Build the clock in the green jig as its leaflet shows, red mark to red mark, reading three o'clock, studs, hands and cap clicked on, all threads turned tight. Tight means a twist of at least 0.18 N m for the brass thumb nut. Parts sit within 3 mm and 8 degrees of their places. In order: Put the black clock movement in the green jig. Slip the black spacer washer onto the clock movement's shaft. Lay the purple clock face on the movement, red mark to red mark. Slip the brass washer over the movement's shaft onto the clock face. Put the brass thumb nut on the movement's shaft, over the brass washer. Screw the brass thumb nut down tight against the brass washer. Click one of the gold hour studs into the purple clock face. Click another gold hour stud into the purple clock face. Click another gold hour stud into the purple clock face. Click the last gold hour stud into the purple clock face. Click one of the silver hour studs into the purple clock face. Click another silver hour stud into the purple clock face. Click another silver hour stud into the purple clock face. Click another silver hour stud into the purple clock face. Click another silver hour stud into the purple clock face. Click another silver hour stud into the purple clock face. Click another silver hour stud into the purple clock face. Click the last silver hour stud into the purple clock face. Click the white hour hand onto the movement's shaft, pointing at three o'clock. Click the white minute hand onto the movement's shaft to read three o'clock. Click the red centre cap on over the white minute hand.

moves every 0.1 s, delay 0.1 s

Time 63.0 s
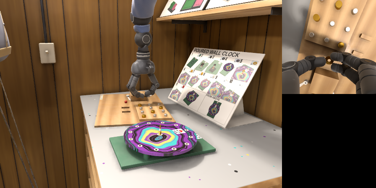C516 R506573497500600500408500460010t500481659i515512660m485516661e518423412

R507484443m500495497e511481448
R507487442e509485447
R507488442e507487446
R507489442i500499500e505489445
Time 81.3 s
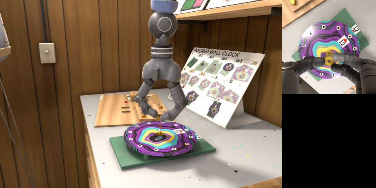C516 R518562405500600500591500459014t500479658i515516660m485515660e517412318

R498510499e502519494
R499513499e502522494
R499513499e501522493
R499511500e500521492
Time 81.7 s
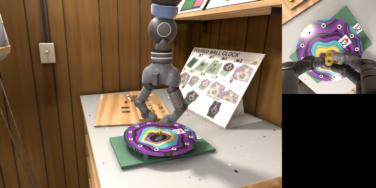C516 R518567405499600500591500459014t500479658i515516660m485515660e517418316

R498510501e500520493
R498508501e500518494
R499506501e500515495
R499503500e499510495
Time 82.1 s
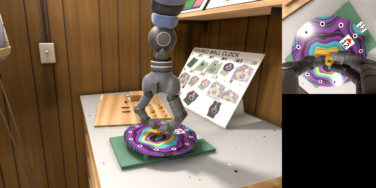C516 R518572405500600500591500459014t500479658i515516660m485515660e518426314

hold
hold
hold
R499499501
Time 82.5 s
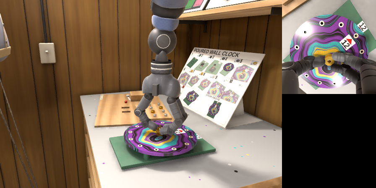C516 R518573405500600500591500459014t500479658i515516660m485515660e517429313

R499500501
R499501501
R499498501
R498498500
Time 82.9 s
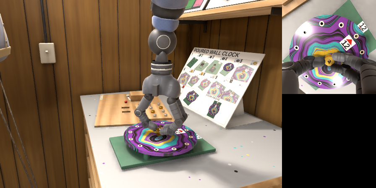C516 R518573405500600500591500459014t500479658i515516660m485515660e518429314

hold
hold
hold
hold
R499499500500501500500
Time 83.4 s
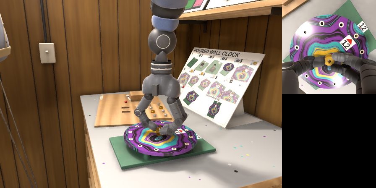C516 R518573405500600500591500459014t500479658i515516660m485515660e518429313

R499499500500506500500t500504499i500495497m500496497
R499499500500513500500t500503500i500496498m500496498
R499499500500523500500
R498499500500532500500
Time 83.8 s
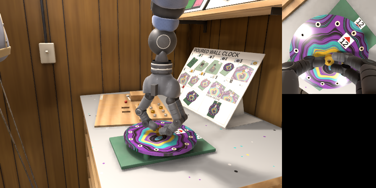C516 R518573405500600500584500446014t500479659i515516660m485515660e517430313

R498499501500540500500t500504499i500496498m500496498e499509497
R499499501500544500500t500505498i500495498
R499499501500546500500
R499499500500547500500e498509494
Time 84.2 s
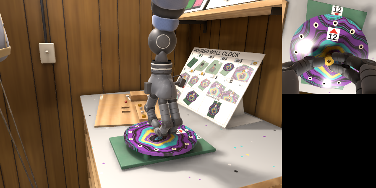C516 R518573405500600500537500407013t500479659i515515660m485515660e517433311

R499499500500546500500i500495497
R499499500500546500500
R499500500500546500500e498509495
R499500501500546500500
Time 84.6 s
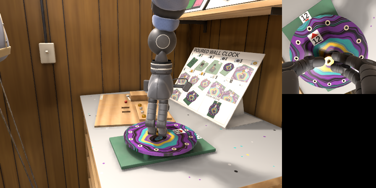C516 R518573405500600501467501406013t500479659i515515660m485515660e516437308

R499499500500546500500
R498499500500547500500e499508497
R498499500500547501500
R499500500500546501500
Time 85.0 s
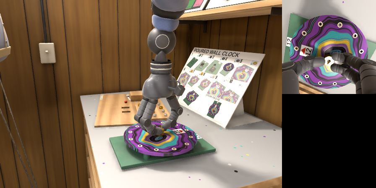C516 R518573405500600501413500451013t500479659i515515660m485515660e516440307

R499500500499546500500
R499500500499546500500e500505499
R499500500500546500500
R499499500500546500500
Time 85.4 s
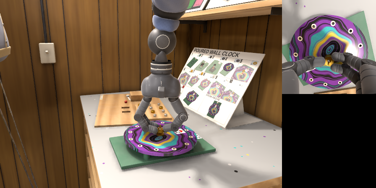C516 R518573405500600500402500520013t500480658i515515660m485515660e515443307

R499500499500547500500e498507497
R499500499500547500500
R498500500500546500500
R498500500500546500500e498509497
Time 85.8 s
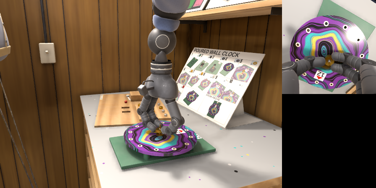C516 R518573405500600500439500579013t500480658i515515660m485516660e515446305

R499500500500546500500
R499500500500546500500e498507497
R498500500500546501500
R499500500500546501500
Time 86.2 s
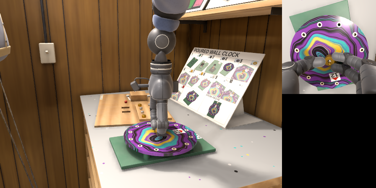C516 R518573405500600500506500600013t500480658i515516660m485516660e514449304

R499500500500547500500e499506499
R499500500499547500500
R498500500499546500500
R498500500500542500500e499502500
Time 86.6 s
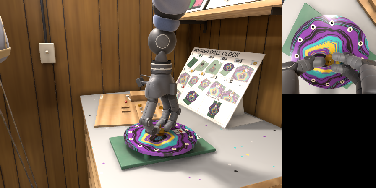C516 R518573405500600500570500571013t500480658i515516660m485515660e514451304

R499500500500534500500e501489500
R499501500500523500500
R499500500500511500500
Re500498500
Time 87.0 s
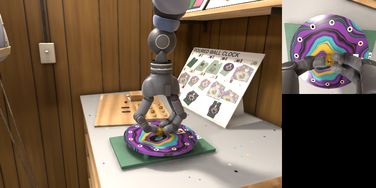C516 R518573405500600500594500533013t500480658i515516659m485515660e514450304

hold
hold
R499499501500500500500
hold
hold
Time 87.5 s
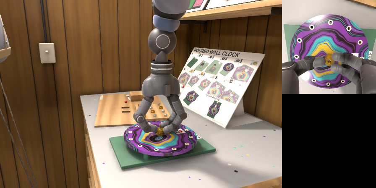C516 R518573405500600500595500532013t500480658i515516660m485515660e514449305

hold
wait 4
R498499500500499500500t500503499i500496498m500496498
R498500500500496500500t500501499i500499499m500499499
R498501500500488500500t500499500i500501500m500501500
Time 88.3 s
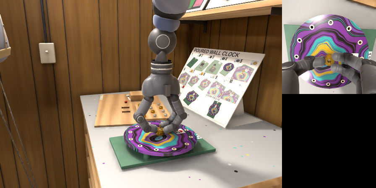C516 R518573405500600500594500533013t500480658i515516660m485515660e514449304

R498500501500479500500t500498500i500502500m500502500
R499500501500468500500t500496500i500503500m500504500
R499500501500458500500t500496500i500504500m500504500e501493501
R499499500500454499500t500498500i500504500m500504500
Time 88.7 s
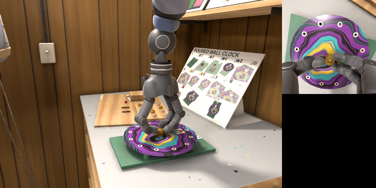C516 R518573405500600500579500561017t500478658i515518660m485517660e514449305

R499498501500453499500m500504500
R498499500500453500500
R499499500500454500500
R500498501500454499500e503491504
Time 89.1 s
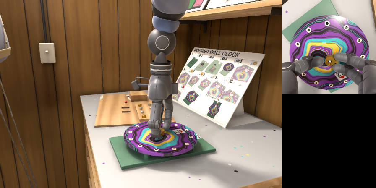C516 R518574405500600500520500598024t500475658i515522660m485522660e515446305

R499498501500454499500
R499498501500454500500
R499499500499453500500
R499499500500453499500e501492503
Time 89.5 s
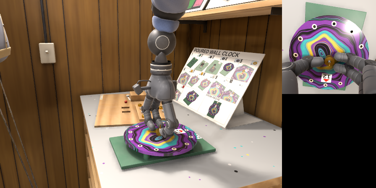C516 R518573405500600500451500587024t500476658i515522660m485523660e515443307

R499499501500454500500
R499498501500454500500
R498499501500453500500e501493503
R499499501500453499500
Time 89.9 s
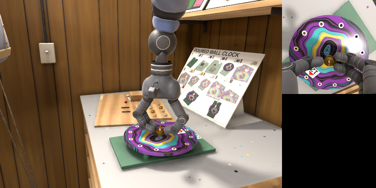C516 R518574405500600500406500533024t500476658i515522660m485523660e516439308

R499498501500454499500
R498499500500454500500e500494501
R499499500500453500500
R499498500500453500500e501491504
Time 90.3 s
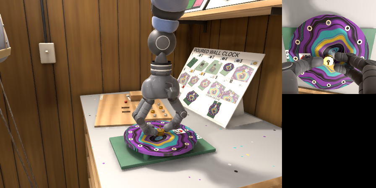C516 R518574405500600500407500463024t500475658i515522660m485523660e517436310

R499498501500454499500
R499499501500454499500
R498500501500454500500e501493504
R499499501500453500500
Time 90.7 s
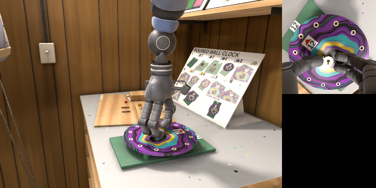C516 R518574405500600500455500411024t500475658i515522660m485523660e517432312

R499498501500453500500t500501500
R498498500500454500500e500493502
R499498500500454499500
R499499500500453499500e501492506
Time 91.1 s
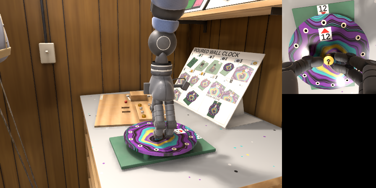C516 R518574405499600500525500403024t500476658i515522660m485523660e518428314

R499499501500453500500
R499499501500456500500
R499499500500464500500e498514491
R499498500500473500500e496529482
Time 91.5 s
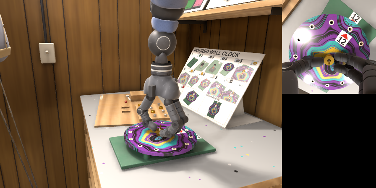C516 R518574405500600500582500443024t500476658i515522660m485523660e518424317

R499499499500486500500
hold
hold
R498499503
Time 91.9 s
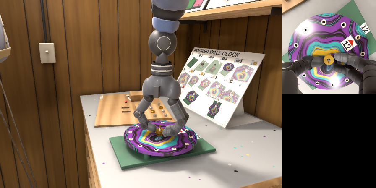C516 R518574404500600500594500465023t500476658i515522660m485523660e517431313

R498499503
hold
hold
hold
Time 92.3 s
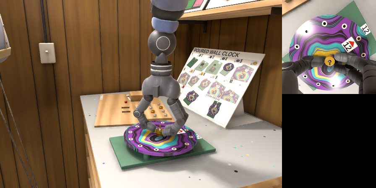C516 R518574405500600500594500465023t500476658i515522660m485523660e518431313

R499498501
hold
R499498501
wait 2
Rt500505500i500495500m500495500
R499498500500501500500
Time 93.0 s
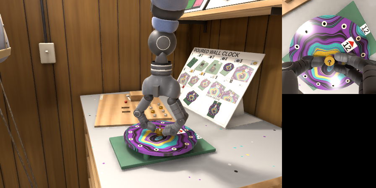C516 R518574405500600500593500465023t500476658i515522660m485523660e518431313

Rm500495500
R499499501500502500500t500498500i500495500m500495500
R499499501500505500500i500495500m500495500
R499499501500509500500i500499500m500500501
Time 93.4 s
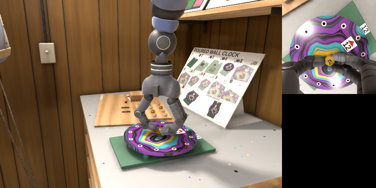C516 R518574405499600500593501463015t500479659i515517660m485517660e518431313

R499499501500517500500t500503499m500500499
R498499500500525500500t500505498i500500499m500498498
R498499500500535500500t500507497i500498498m500496497
R498499500500543500500t500505498
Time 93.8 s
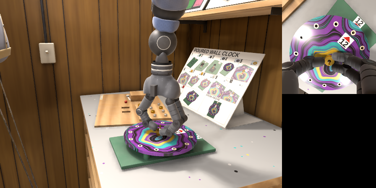C516 R518574405499600500580501441015t500479658i515516660m485517660e517433312

R499499500499546500500t500505498i500496498m500494497e499510496
R499499500499546500500
R498499500500546500500e498508495
R498499500500546500500
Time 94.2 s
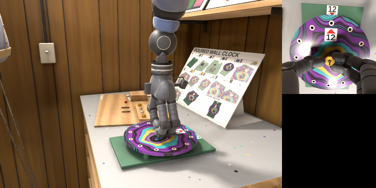C516 R518574405499600500525500403014t500480658i515516660m485517660e517437310

R498499500500546500500
R498499500500546500500e498508496
R498499500500546500500
R498499500500546500500
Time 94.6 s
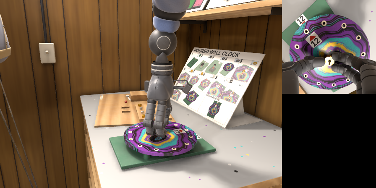C516 R518574405500600501456500410014t500480658i515516660m485517660e516440308

R497499500499546500500
R497499501499546500500e500507499
R498500501500546500500
R498500501500546500500e498509495
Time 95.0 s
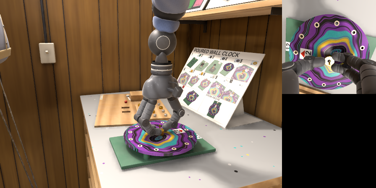C516 R518574405500600500408500461014t500480658i515516660m485517660e516443307

R497499500500546500500
R497499501500546500500e498508496
R498500501500546500500
R498500501500546500500e499505498
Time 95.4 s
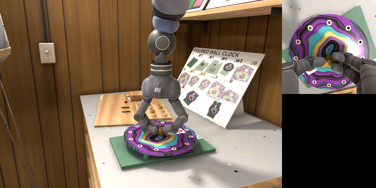C516 R518574405500600500405500531014t500479658i515516660m485516660e515447306

R498499501500546500500
R498499501500546501500
R498499501500546501500
R498500501500546500500e498507496
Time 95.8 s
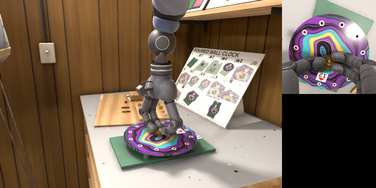C516 R518574405500600500448500585014t500479658i515516660m485517660e514449305

R498500501500546500500
R498499501500546500500e498507497
R498499500500546500500
R498500500500546500500e498507498
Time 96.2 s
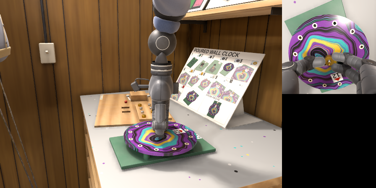C516 R518574405500600500516500599014t500480658i515516660m485517660e514452304

R499500500500546500500
R499500501500546500500
R499500501500542500500e500499500
R499499500500533500500e502487502
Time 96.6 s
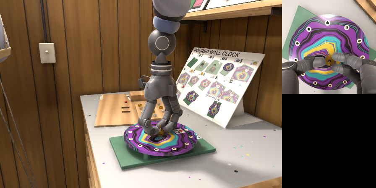C516 R518574405500600500577500564014t500480658i515516660m485517660e513455303

R499499500500522500500
R499499500500510500500
hold
hold
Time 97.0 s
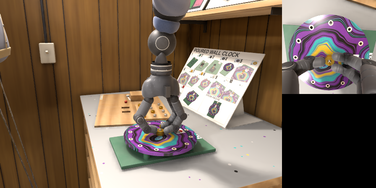C516 R518574405500600500594500533014t500480658i515516660m485517660e514452304

Rt500503500m500495498
R499499501499497500500t500501500i500499500m500498499
R499499501499488500500t500499500i500501500m500501500e501497500
R499500501500479500500t500498500i500502500m500502500
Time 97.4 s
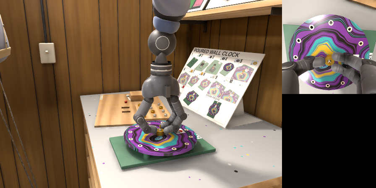C516 R518574405500600500594500535014t500480658i515516660m485517660e514452305

R499500501500468500500t500497500i500504500m500504500e500496498
R498499500500458500500t500496500i500504500m500504500
R499498501500454500500t500498500i500504500m500504500e501493501
R499498501500454500500i500503500
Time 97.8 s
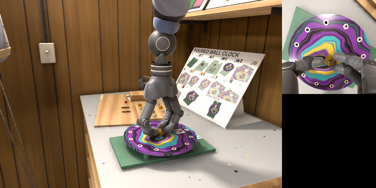C516 R518574405500600500567500574020t500477658i515519660m485520660e514450305

R499498501500454500500
R499497501500453499500e500494500
R499499500500453499500
R499499500500454500500
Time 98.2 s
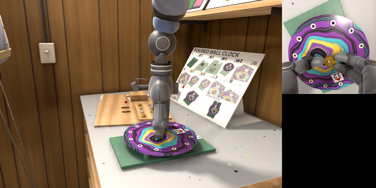C516 R518574405500600500502500600024t500476658i515522660m485522660e515447306

R499499500500454500500
R499498501500454500500e501491501
R498499501500454500500
R499498501500454499500e501491502
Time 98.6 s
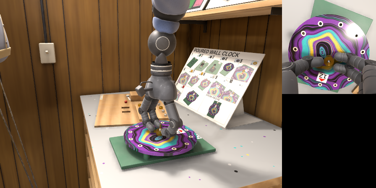C516 R518574405500600500436500577024t500476658i515522660m485522660e516444307

R499499501500453499500
R499499501500453500500
R499498501500454500500e501492503
R499498501500454499500
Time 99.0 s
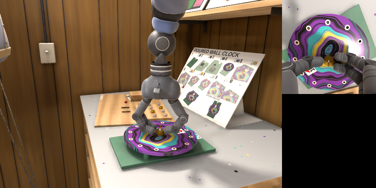C516 R518574405500600500401500516024t500476658i515522660m485522660e516441308

R499498501500454499500
R499499500500454500500e500495501
R499498500500453500500
R498498500500453500500e501491504
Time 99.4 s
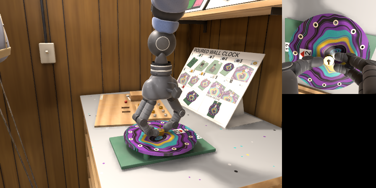C516 R518574405500600500415500447024t500476658i515522660m485522660e517437310

R499499500500454499500
R499499502500454499500
R498499501500454500500
R499498501500454500500e501490505
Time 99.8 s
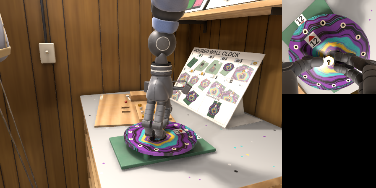C516 R518574405500600500471500404024t500476658i515522660m485522660e517433312

R499498500500453500500
R499498501500453499500
R499499500500454499500
R499498501500454500500e501492506
